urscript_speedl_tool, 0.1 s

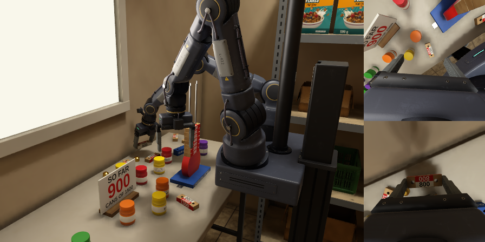R -190 561 1408, -24 94 24, 71 0 70, 89. L -18 405 989, 0 100 0, 96 0 29, 107. Base. Camera 626, 0 30 95, 100 -1 0

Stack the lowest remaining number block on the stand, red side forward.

speedl(in_tool([0.031, -0.007, -0.230, 0.34, 0.01, -0.96]), a=5) # right
rq_move(60) # right
speedl(in_tool([0.000, 0.000, 0.000, 0.00, 0.00, 0.00]), a=5) # left
rq_move(7) # left
set_base([0.000, 0.000, 0.00])
